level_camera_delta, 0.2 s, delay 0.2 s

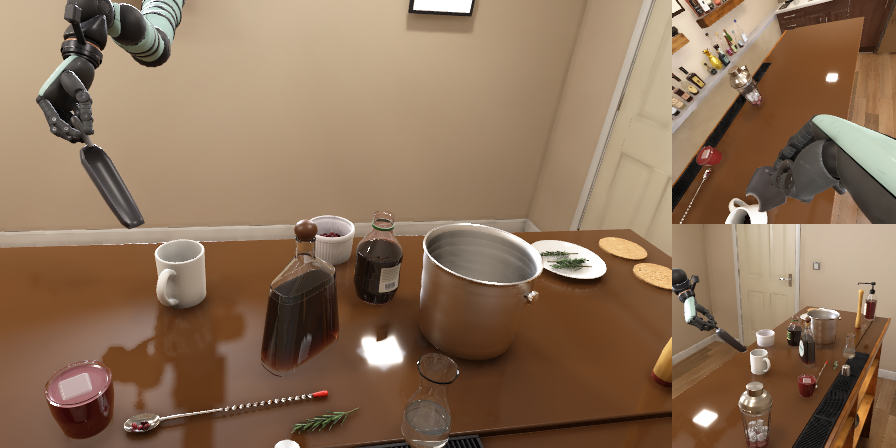R -411 270 800, 57 63 -53, -82 46 -34, 2, tips 15 37 124, 21 54 125, 5 53 125, -12 43 56, -28 40 51. Base. Camera 537, 3 46 89, 100 -6 0

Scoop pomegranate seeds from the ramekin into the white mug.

R493501503501498504498t504520492i499485493m500495498r500500499l500500500 B500500500
